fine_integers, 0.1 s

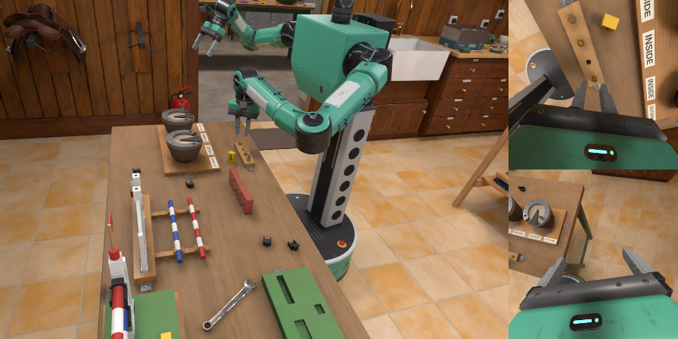R 456 -413 266, 56 12 -82, 20 -98 0, 110. L 460 35 76, 1 0 -100, 76 -65 0, 26. Base. Camera 1030 1105 698, -43 -72 -55, -88 46 9
45612,-41348,26628,-29225,-3010,-9218,11000,46010,3482,7627,-28506,-13182,-97,2613,0,0,0

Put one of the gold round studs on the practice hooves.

45616,-41364,26625,-29227,-3012,-9218,11000,46031,3471,7252,-28505,-13179,-99,2612,-4,8,0
